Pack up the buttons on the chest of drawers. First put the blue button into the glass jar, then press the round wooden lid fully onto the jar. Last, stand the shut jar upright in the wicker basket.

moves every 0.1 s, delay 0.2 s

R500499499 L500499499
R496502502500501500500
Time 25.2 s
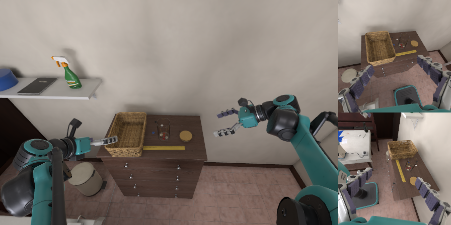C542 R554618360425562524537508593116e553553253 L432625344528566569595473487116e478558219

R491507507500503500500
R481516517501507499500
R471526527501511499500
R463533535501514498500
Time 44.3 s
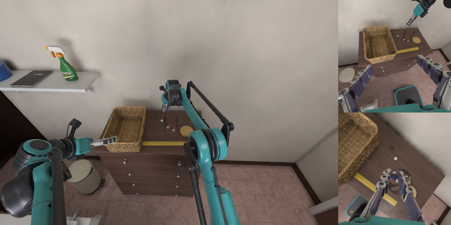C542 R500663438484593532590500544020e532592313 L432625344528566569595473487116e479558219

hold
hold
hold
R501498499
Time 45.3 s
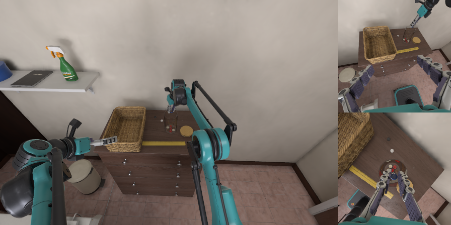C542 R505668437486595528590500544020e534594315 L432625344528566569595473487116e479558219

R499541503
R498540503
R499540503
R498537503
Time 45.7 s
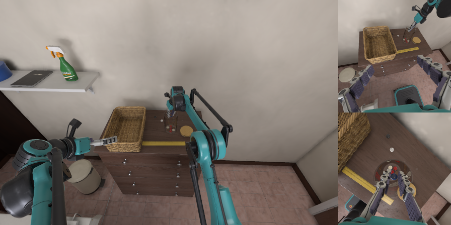C542 R505681439486595528590500544020e533599318 L432625344528566569595473487116e479558219

R499533503
R499524502500500500510
R500514500500500500509
hold
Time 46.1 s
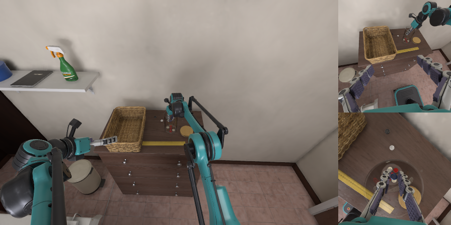C542 R504692440486595528590500544020e532606321 L432625344528566569595473487116e479558219

hold
hold
hold
hold
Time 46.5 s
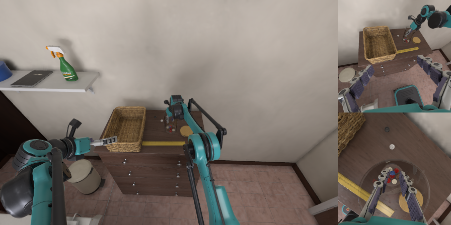C542 R504694440486595528590500544029e532606321 L432625344528566569595473487116e479558219

hold
R502488498 L504499506501502501500
R502478497 L509500516502504502500
R503463495 L515501530503507503500
R503453494 L520503542504510504500
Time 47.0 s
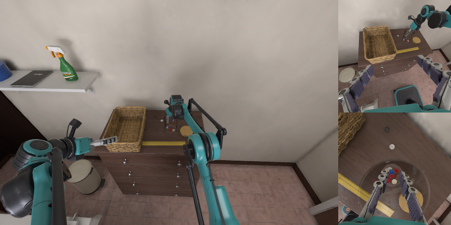C542 R504693440487595528590500544029e532605321 L432626345528566569595474486116e478558219

R504444493 L524504552506512505500
R504439493 L527504558506513505500
R505438491501500501500 L529504561507514505500
R507442487502500501500 L530504562507514505500
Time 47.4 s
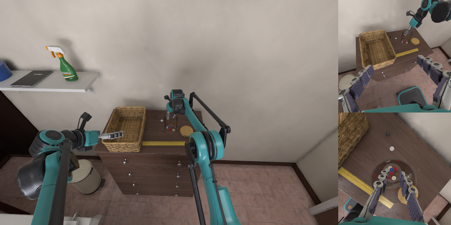C542 R505678439487595528590500544029e533597317 L438627358533565569595479475116e467554228

R513453476505501503500 L530505562507514506500
R521466463509503504500 L530505562507514506500
R529478450513504505500 L530505562507514506500
R535487442515505506515 L530504561507514505500
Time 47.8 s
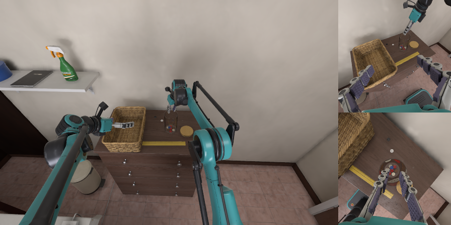C542 R507662434485594530590500544029e536584307 L447629378539562568591486460116e458552245

R540501445517505507500 L529504559507514505500
R541515456517505507538 L526504556506513505500
R540533475517505507500 L521503546505510504500
R537547493515505506540 L516502535504508503500
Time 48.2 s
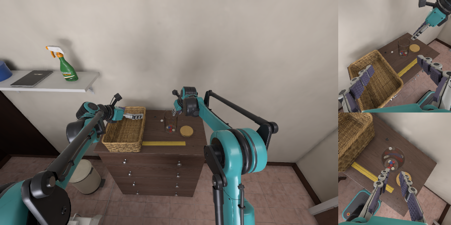C542 R518659418481586547592499539029e542566288 L455631398546560566584494446116e453554264

R534557507514504506540 L510501520
R532561514512504505540
R529562517511503505540 L502498502
R525560519510503504532
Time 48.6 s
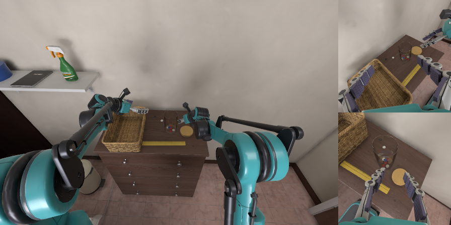C542 R529674416478575562594500534077e546569293 L460633408550559564579499439116e452557272

R517556522508503503500
R509551524
R502541522503501501500
R498531518
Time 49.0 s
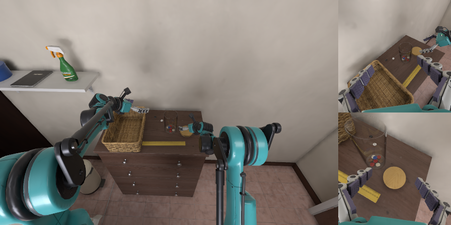C542 R536693423477567571595501531115e549583308 L460632409550559564579500439116e451557272

R498518511
hold
hold
hold
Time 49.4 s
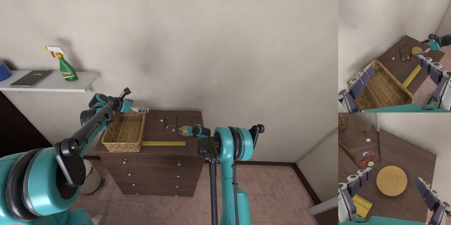C542 R536703428476565572595501531115e549591314 L460632409550559564579500439116e452557271

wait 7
L501497498
hold
hold
hold
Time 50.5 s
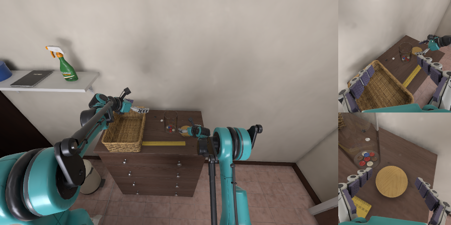C542 R536703429477565572595500530115e549591314 L460632408550559564579500439116e452557271

hold
R499505499
R499511499499501499500
R499516499
R500517499
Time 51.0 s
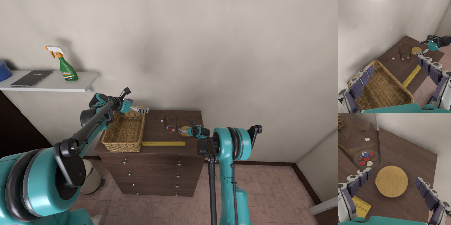C542 R536705429477565572595500530115e549592315 L460632408550559564579500439116e452557271

R500512499500500500500
hold
hold
R500499499500500500469
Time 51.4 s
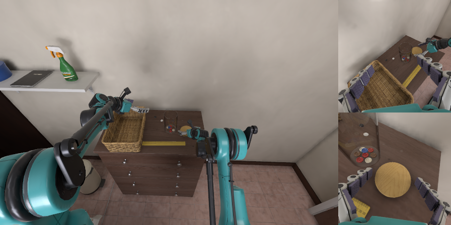C542 R535710429478566572595500530115e549596317 L460632408550559564579500439116e452557271

hold
hold
hold
hold
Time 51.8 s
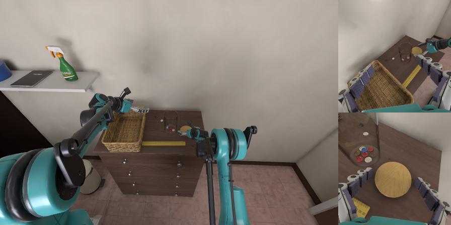C542 R535710429478566572595500530102e549596317 L460632408550559564579500439116e452557271

hold
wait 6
R500489499
R501478499
R502459499500499500500
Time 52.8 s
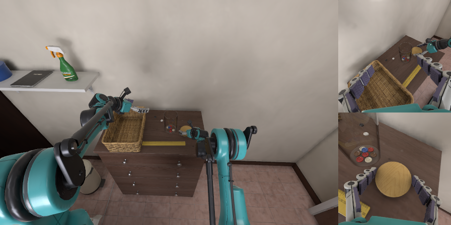C542 R535709429478566572595500530098e549596317 L460632408550559564579500439116e452557271

R503444498
R505432497501497500500
R506427496501497500500
R505424497501496500500
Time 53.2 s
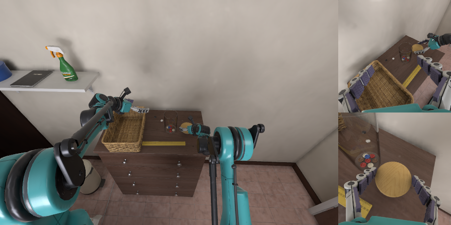C542 R536695429477567571595500531098e549585310 L460632408550559564579500439116e452557271

R500425499501495501500
R485433503501494501500
R469445508501494501500
R450463513501494500500
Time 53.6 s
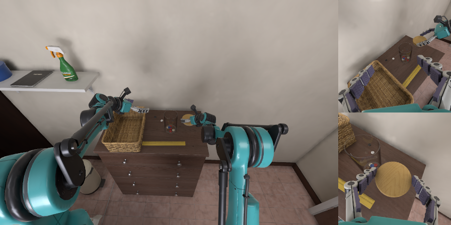C542 R536672428473567570593500536098e550573299 L460632409550559564579500439116e452557272

R438478516501495500500 L500498499
R433490517501495500500
R436498516501495500500
R449505512
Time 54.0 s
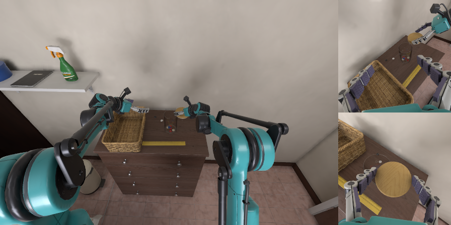C542 R519663433469567568591500541098e544573297 L460632409550559564579500439116e452557271

R465510508
R481509504
hold
hold
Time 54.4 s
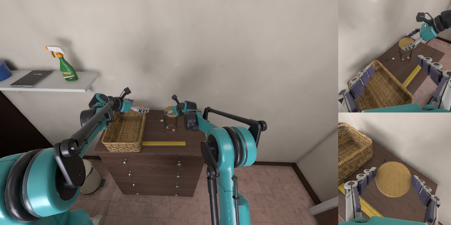C542 R506666437467566568590500544098e539577301 L461632408550559564579500439116e452557271

hold
hold
hold
hold
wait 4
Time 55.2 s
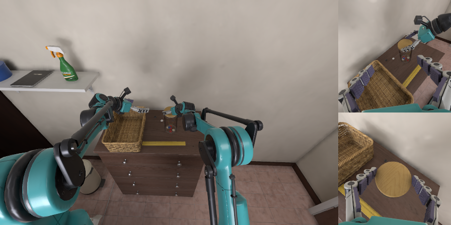C542 R505667437467566567590500544098e539577302 L461632408550559564579500439116e452557271

R501498498
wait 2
R501499498
R501501498
R501503498
R501504498
R501505498
R501505498
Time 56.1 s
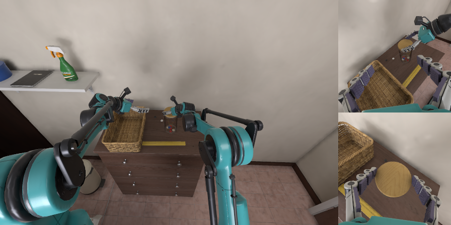C542 R505668437467566568590500544098e539577302 L461632408550559564579500439116e452557271

R501505499
R500505499
R500505499
R500505499
